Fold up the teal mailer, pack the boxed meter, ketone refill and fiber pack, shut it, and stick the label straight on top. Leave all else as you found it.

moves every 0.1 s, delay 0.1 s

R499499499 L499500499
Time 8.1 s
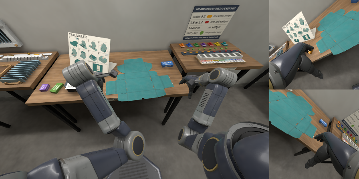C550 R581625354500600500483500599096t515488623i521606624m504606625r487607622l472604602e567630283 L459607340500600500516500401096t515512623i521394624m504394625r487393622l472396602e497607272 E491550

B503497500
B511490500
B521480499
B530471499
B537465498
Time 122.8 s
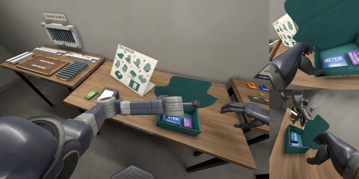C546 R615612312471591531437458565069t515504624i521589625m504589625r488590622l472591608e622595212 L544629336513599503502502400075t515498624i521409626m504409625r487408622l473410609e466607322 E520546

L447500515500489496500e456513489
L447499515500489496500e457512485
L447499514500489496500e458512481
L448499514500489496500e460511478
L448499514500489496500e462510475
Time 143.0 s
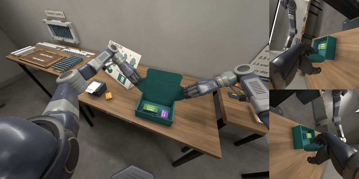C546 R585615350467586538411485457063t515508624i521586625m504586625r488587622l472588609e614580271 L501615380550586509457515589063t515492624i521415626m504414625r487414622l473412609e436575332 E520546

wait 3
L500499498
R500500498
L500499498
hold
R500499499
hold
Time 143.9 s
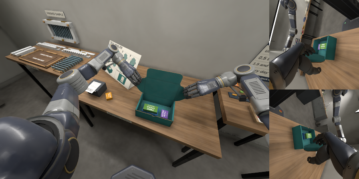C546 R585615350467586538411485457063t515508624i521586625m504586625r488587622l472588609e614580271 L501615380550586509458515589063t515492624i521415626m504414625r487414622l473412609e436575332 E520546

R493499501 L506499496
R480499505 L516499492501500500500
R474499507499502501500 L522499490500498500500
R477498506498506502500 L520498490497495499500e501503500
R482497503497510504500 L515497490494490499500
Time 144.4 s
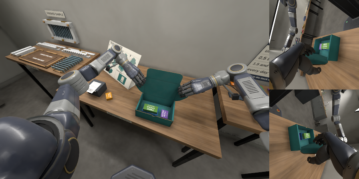C546 R577615353467586538410484459063t515508624i521586625m504586625r488587622l472588609e612581272 L508615377549586509456516588063t515492624i521415626m504414625r487414622l473412609e437577332 E520546

R487496498495514506500e506509488 L509496490492485499500
R491495494494517507500e510510481 L505495489491483498500
R492494491493519507500e511511478 L502494488490481498500t499499500
R490494491492521507500 L502494487490479499500
R488494491492523507500t500502501 L504494486489478500500
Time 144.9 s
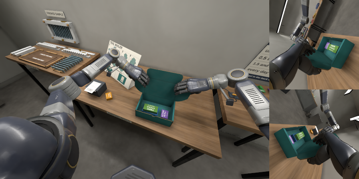C546 R571613351469587538405471490065t514506624i521586625m504586625r488587622l474588609e616586264 L512613372548587510432530567065t515494624i521415626m504414625r487414622l473411609e427581328 E520546

R486493492492523508500t501503501 L506493485488477499500e477507485
R484493494492523508500l498500500 L509493484489477499500t501497501l498500500e478504485
R483495496493520506500t501503500r500497500l498498500 L511494485491481500500t502496501e484500489
R482496496495513504500t502509500i500496500m500498500r500494500l499495500 L512496486494487500500t502494501e492498495
R484497497498505501500t502516500i500493500m500496500 L511497488498495501500t502493500i500502500m500501500r500506500l499505500
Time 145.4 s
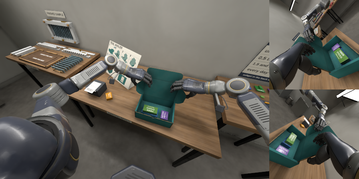C546 R563610348474589537414461532067t514504624i521585625m504586625r488585622l473586609e621591252 L516610365544589511413539529067t514496625i521415626m504414625r487414622l473412609e415584320 E520546

R488498497500497498500t502523498i500490499m500495499 L508499490502503502500t501485500i500506500m500504500
R491499497501494497500t500500499i500504500m500502500r500504500l500505500 L505499492503505501500t501476498i500511499m500506499l500504500
Rt500493500 L502499496502503500500t500499500i500497500m500499500r500496500l500495500
Rt499489500 Lt500506499l500495500
Rt500495500m500501500 L500499498t499512499
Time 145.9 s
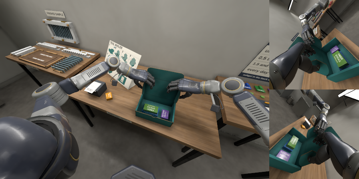C546 R558610347475590536412463530063t515507624i521585626m504586625r488585622l473588609e621590253 L519610361543590512413537532053t515486625i521419626m504417625r487417622l472413609e415583320 E520546

Rt500499500 Lt500507499
Rt500502500 Lt500503500
hold
Rt500505500 Lt501498501
Rt500506501 Lt501496501
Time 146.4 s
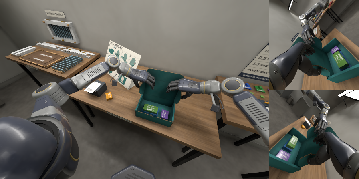C546 R558610347474590536412463530068t515503624i521586625m504586625r488586622l473588609e621590253 L519610361543590512413537532069t514498624i521414626m504415625r487414622l472412609e415583320 E520546

Rt500506501 Lt501495501
Rt500506501 Lt501494500
Rt500506500 Lt501494500
Rt500506500 Lt501494500
hold
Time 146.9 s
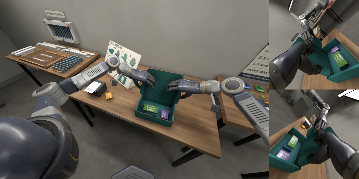C546 R559610347474590536412463530064t515507625i521586625m504586625r488586622l473588609e621590253 L519610361543590512413537532065t515494624i521414626m504415625r487414622l472412609e415583320 E520546

Rt500505500 Lt500495500
hold
Le504505501
Lt500496500e508518499
Rt501505499 Lt500496500e514529498
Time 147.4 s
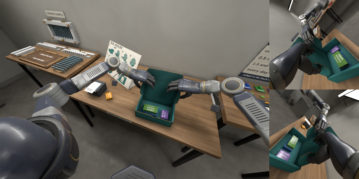C546 R559610347475590536412463530063t515508625i521586625m504586625r488586622l473588609e621590253 L519610361543590512413537532064t515493624i521414626m504415625r487414622l472412609e415584320 E520546

Le518533497
Le520531496
Rt500503500 Le522529496
Le524527496
Rt500502500 Le526525496
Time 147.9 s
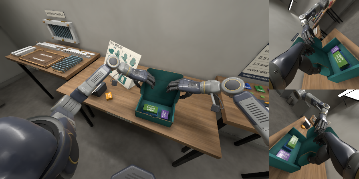C546 R559610347475590536412463530062t515509624i521586625m504586625r488586622l473588609e621590253 L519609361543590512413537532063t515492624i521414626m504415625r487414622l472412609e424600317 E520546

Le527523496
Le528520496
Rt500502501 L500499499e529518496
Le529515496
hold
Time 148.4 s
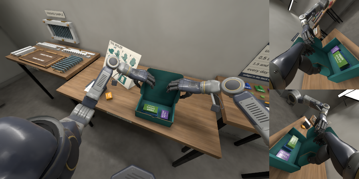C546 R558609347474590536412463530063t515508624i521586625m504586625r488586622l473588609e621590253 L519609361543590512413537532063t515492624i521414626m504415625r487414622l472412609e438613314 E520546

hold
Lt500498500
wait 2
Rt500499500i500495500m500495500r500495500l500495500 Li500504500m500505500r500505500l500505500
Lt500499500
Rt500499500m500495500l499496500 Li500504500m500505500r500505500l500504500
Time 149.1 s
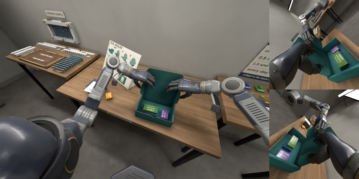C546 R558610347475590536412463530062t515507625i521583626m504583625r488583622l473585609e621590253 L519609361543590512413537532061t515492624i521416626m504417625r487416622l472415609e442615314 E520546

Rt500499500i500495500m500495500r500495499l499496500 Lt500499500i500505500m500505500r500505500l500504500
Rt500499500i500495500m500495500r500495499l500496500 Lt500499500m500505500r500505500l500504500
Ri500495500m500495500r500495500l500496500 Lt500499500i500505500m500505500r500505500l500504500
Rt501499500i500495500m500495500r500495500l500496500 Li500505500m500505500r500505500l500504500
Ri500495500m500495500r500495500l500496500 Li500506500m500505500r500506500l500504500
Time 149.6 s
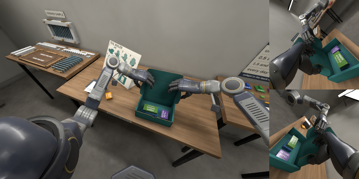C546 R558610347475590536412463530058t514503625i521576626m504576625r488576622l473579609e621590253 L519609361543590512413537532055t515494624i521423626m504425625r487424622l473421609e442615314 E520546

Ri500495500m500495500r500495500l500496500 Li500506500m500505500r500506500l500504500
Ri500495500m500495500r500495500l500496500 Lt500498500i500506500m500505500r500506500l500504500
Rt500501500i500494500m500495500r500495500l500495500 Li500506500m500505500r500506500l500505500
Rt500501500i500494500m500495500r500495500l500496500 Li500506500m500505500r500506500l500505500
Ri500494500m500495500r500495500l500495500 Li500506500m500505500r500506500l500505500
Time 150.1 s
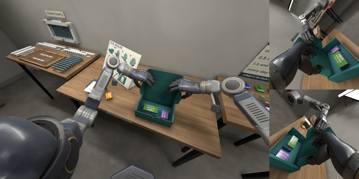C546 R558610347475590536412463530052t515501624i521568626m504568625r488568621l473572609e621590253 L519609361543590512413537532047t515494624i521432626m504433625r487433622l473428609e442615314 E520546

Rt501501500i500494500m500495500r500495500l500495500 Li500506500m500505500r500506500l500505500
Ri500494500m500495500r500495500l500495500 Li500506500m500505500r500506500l500505500
Ri500494500m500495500r500495500l500495500 Li500506500m500505500r500506500l500505500
Ri500494500m500495500r500495500l500495500 Li500507500m500505500r500506500l500505500
Ri500494500m500495500r500495500l500495500 Li500507500m500506500r500506500l500505500
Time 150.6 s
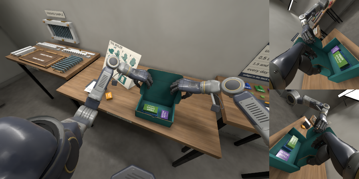C546 R558610347475590536412463530044t515500624i521558626m504560625r488560622l473565609e621590253 L519609361543590512413537532039t515494624i521441626m504440626r487443622l473436609e442615314 E520546

Ri500494500m500495500r500495500l500495500 Li500507499m500506499r500505499l500506500
Ri500494499m500495500r500495500l500495500 Li500505499m500506500l500506500
Rm500495500r500495500l500495500 Lt500492500i500502499m500501500r500505500l500508500
Rt500505500m500500499r500493500l500491500 Lt501487500i500503499m500500499l500508500
Rt500511501i500497499m500500499 Lt501482499i500505498m500500498
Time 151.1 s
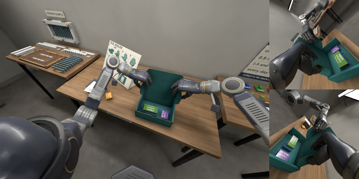C546 R558610347475590536412463530037t515500624i521550625m504553626r488553622l473558609e620590253 L519609361543590512413537532031t515494624i521449625m504447625r487449622l472444610e442615314 E520546

Rt501516501i500495498m500500499 Lt501482498i499506497m500502498
Rt501515500i500495498m500498499 Lt501486498i499504498
Rt501512499i499496498 Lt501485498i499507499m500506500r500501500l500501500
Rt500508499
Rt500515498i499495499m500491500r500499500l500499500 Lt500489498i500505499m501506500
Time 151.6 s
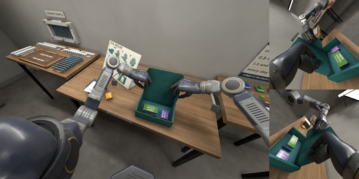C546 R559610347475590536412463530019t516514625i520544623m504552624r488548622l473550609e621590253 L519609361543590512413537532006t516475623i520457622m504451624r487453622l473450610e442615314 E520546

Ri500495499 Lt500489498m501505500
Rt500513498m501493499 Lt500488498
Rt500512498 Lt501487498
Lt501487497i499505498
hold
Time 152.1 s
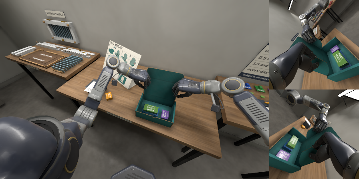C546 R559610347475590536412463530005t516522624i520541622m505543623r488547622l473549609e621590253 L519609361542590512413537532002t516473624i521457623m505457624r487453622l473451610e442615314 E520546

Rt500511498
Lt501488497
hold
hold
R501501495503499499500t501511498 L498502496503502499500
R502504490506498497500e502504490 L496504493506503499500
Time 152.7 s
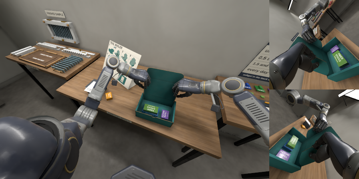C546 R559610347475590536412463530004t516523624i520541622m505543623r488547622l473549609e621590253 L519609361542590512413537532001t516473624i520456623m505457624r487453622l473451610e442615314 E520546

R499506486509497495500e503507484 L495506488510503498500
R495508484512497494500i499497498e501513481 L494508483513504497500
R492512480515497493500e499519475 L493512480515504496500
R491515478517498493500e495524469 L492516478517503495500i500506497m500501499
R491518478518498493500e491528465 L492520477519503494500
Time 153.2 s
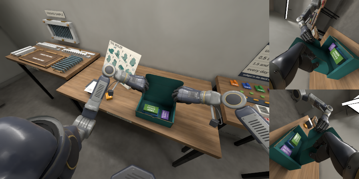C546 R558614341481584551407468519002t516525624i520542622m505543623r488547622l473549609e622596243 L516613355547584527416533544001t516472624i520456623m505457624r487453622l473451610e440623304 E520546

R492521479519498493500t500508498e486531463 L492523478519502493500
R493524481519499493500 L493525480519501493500
R493525483518500493500i500495498 L494527483518501494500i498506497
R494525487516500493500 L496527487516501494500t502489497
R496524490514499494500 L497525490514501495500
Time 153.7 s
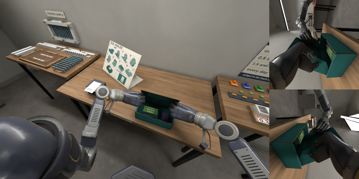C546 R554626331491560579403477507002t516526623i519542623m505543623r488547622l473549609e612613222 L513626346558560555421523557000t515472624i521457623m505457623r487453622l473451610e446636276 E520546

R497520493511499496500 L498521493512500496500
R498515496508500497500l498500500 L499517496508500497500
R498509499t502508498 L499511498504501499500
R499505500500499500500
Rt503509498l497500500
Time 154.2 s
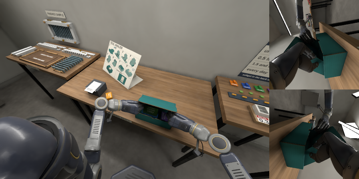C546 R553633329495546589402482503002t514525623i520542622m505543623r488547622l474549609e601622211 L512632344561546564423518561000t515471623i520456623m505457624r487453622l473451610e455639260 E520546

hold
Rt504509498l496501500 Lt503492498i500506497m500501500
L501503499t501497500i500502499m500501500
L502503499t500501500i500499500m500499500r500499500l500499500
Rl495501501 Lt500502500i500498500m500497500r500497500l500497500
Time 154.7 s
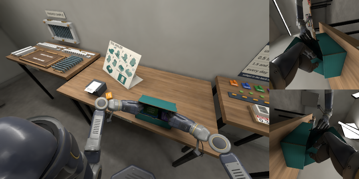C546 R554633329494546589402482503002t514525623i520542622m505543623r488547622l474549609e600622211 L512633343561547564423518561001t514472624i521456623m505457624r487453622l473451610e455639260 E520546

Rt505509499 L500501498t501503500i500496500m500496500r500496500l500496500
L494497492t501503500i499495500m500495500r500495500l500495500
L486494486t501511500i500476503m500479501r500481500l499483500
L474490484498500500500t501520500i500475503m500473503r499474501l498476500
R499502499 L463488487496500501500t501526500i500473502m500467502r500474500l500476501
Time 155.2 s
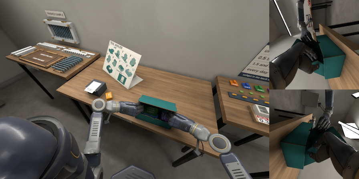C546 R553633329494546589402482503002t515525624i520542622m505543623r488547622l473550610e600622211 L508631339561547563423518561025t515481624i520441625m505442624r487440622l472438610e457639257 E520546

L455487497493500503500t500522501i500471500m500470501r501475500l499473498
L453484506489499504500t500518499i500469499m500470499r501472499l499477495
L465471508484495505500m499478499r501479500l501484495
Rt503508498 L481457506480490505500m499486499r500486499l502491496
L494449503478487506500i500495498r500492499l501493496
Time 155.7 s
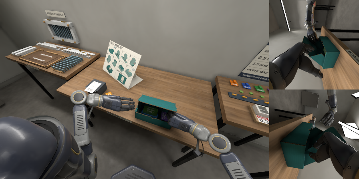C546 R553633329494546588402482503002t516525624i520542622m505543623r488547622l472550610e601622211 L488620339554564555418525552096t515511623i521398625m504397626r488399622l472404606e450638267 E520546

L502448501478486506500i500497499l499493496
L513454499478486505500
L524462498479487504500l500499499
L537477497483489504500
L548490495486491503500l500501501e507483531
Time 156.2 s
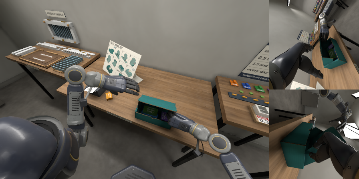C546 R553633329494546588402482503002t516525623i520542622m505543623r488547622l472550610e601622211 L492598338536586537407530522096t515512623i521394624m504394625r488393622l472396602e434627295 E520546

Rl498499500 L554496494488492502500
L554497494488492502500l500501501
Ri500495498 L554497494488493502500l500499499
L553497495488493502500
L551498495489493502500l500498499
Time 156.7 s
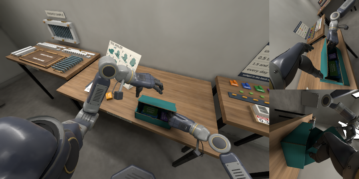C546 R553633329494546588402482503002t516525623i520542623m505543623r488547622l472549610e601622211 L522595335525595517403526498096t515512623i521395624m504394625r488393621l472398603e443617312 E520546

L548499494490493502500
L538504492491494502500
L526510489493495501500
L511515488
L500515488
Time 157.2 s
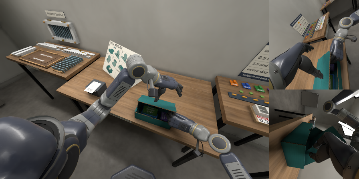C546 R553633328494547588402482503002t515525623i520542622m505543623r488547622l472549610e600622211 L543598330520598504404521484096t515512623i521395624m504394625r488393621l472395602e457611320 E520546

Rl499500499 L496509493
hold
Rl498500500
hold
hold
hold
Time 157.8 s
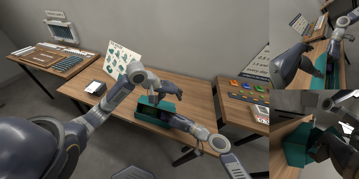C546 R553633328494547588402482503002t515525623i520541622m505543623r488547622l472549609e600622211 L542601328521598504404521484096t515512623i521395624m504394625r488393621l472395602e457615317 E520546

hold
Rt504508499 L499501500
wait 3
R499500500t502504499i500498499l499500500
R498500500t500500499i500499500l500499500
R497500501t500498500i500501501m500502500r500502500l500502500
R497500499t500497500i500503501m500503500r500503500l498505501
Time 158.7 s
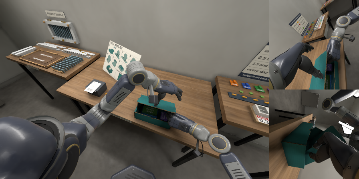C546 R553633329494547588402482503004t515524623i520541622m505543623r488547622l473549610e600622211 L542601328521598504404521484096t515512623i521395624m504394625r488393621l472395602e457615317 E520546

R498497490t501497500i500505501m500505500r500505500l500505500
R500493479t501494500i500514502m500513501r500512500l499511500
R507489470499500500500t501487500i500524503m500525503r500524501l499519500e503487472
R517488465497500501500t500482500i500531503m500532502r500525501l499524501
R530488467493500503500t500478500i500529501m500531501r500525500l500527499
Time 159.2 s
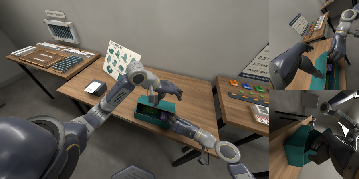C546 R555630319494548587402482503034t516513624i520561625m505563625r488566622l471566610e601619203 L542601328521598504404521484096t515512623i521395624m504394625r488393621l472395602e457615316 E520546

R539489475490501505500t500481500i501531500m499529500r500525500l501523497
R531492488487508510500t500485499i501530498m499523501r500524500l499524492
R518496500485517515500m499519500r500518499l501515494e510487495 L498500499
R507498507484522517500r500511499l500511495 L496502498t501500500
R501499510484523518500m500505499r500507499 L493506496500499499500e493506494
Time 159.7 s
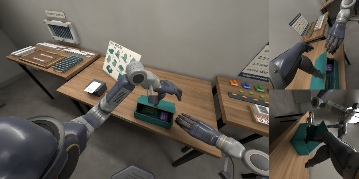C546 R570627311497566575409466525096t515488623i521605624m504604626r488602622l471602604e604610192 L542601328521598504404521484096t515512623i521395624m504394625r488393621l472395602e456615316 E520546

R499500511485522518500l500502499 L493510492500499498500e490511489
R498499511486521518500e507501513 L493513489500499498500t501502499
R499499511486522518500e493518515 L493518487500500497500
R500499511485522518500e485528519 L493522486501500497500
R500500511485523518500 L493526485501500497500
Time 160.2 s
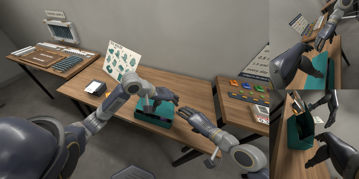C546 R570628316498584554443455569096t515487623i521606624m504606625r487607622l472605602e608609198 L539609323524597504405525483096t515511623i521395624m504394625r488393621l472395602e452622309 E520546

R501501512484524518500 L493529486501500496500
R502501512484524519500 L494529488501500496500t501501500
R502501512484524519500e479525535 L495528491500500496500t501500500
R501501512484524518500e486517537 L496526493500500497500
R501501511484523518500e498506535 L497523495501500497500t501499500
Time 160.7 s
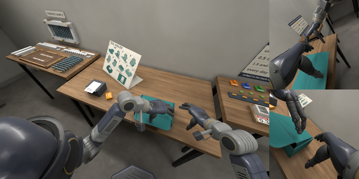C546 R571629322486594532489467594096t515487623i521606624m504606625r487607622l472605602e597625214 L537623317530595505406531483096t515512623i521395624m504394625r488393621l472395602e449635284 E520546

R502502511485523518500e506499532 L498517497t501499500
R501502511486522517500 L499511498500500499500t501497500
R493505513489517513500 L499505499
R484509516493511508500 Lt501497501
R480510515497505504500 L499500499t500499500
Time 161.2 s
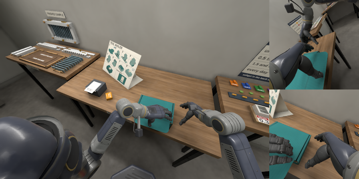C546 R568631329465592515536499593096t515487623i521606624m504606625r487607622l472605602e598626231 L536631316533594506407534483096t517509623i521395624m504394625r488393621l472395602e450638270 E520546

R482508512
R488505506 Lt499499500
R495502501500500500500
hold
hold
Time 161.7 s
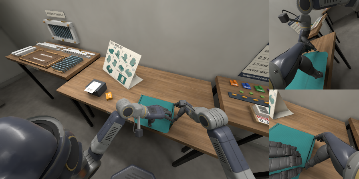C546 R562635333463592514538502592096t515487623i521606624m504606625r487607622l472605602e596626237 L536631316533594506407534483096t516508623i521395624m504394625r488393621l472395602e451638269 E520546

Lt499499500
hold
Lt499500500
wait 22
R498505499
R497511499
R498512499
R499510499e497503494
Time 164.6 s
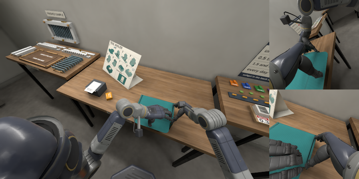C546 R562637333463592514538502592096t515487623i521606624m504606625r487607622l472605602e595627236 L536631316533594506407534483096t516508623i521395624m504394625r488393621l472395602e450638269 E520546

R499510499e498502495 L498502499t500503500
R499513499t498502501e496503495 L497505498500500498500t500504500
L495508498501500495500t500504500
Rt496503501 L495511499502500491500
R498512500t494504501i497499500 L495512500502500487500t500502499
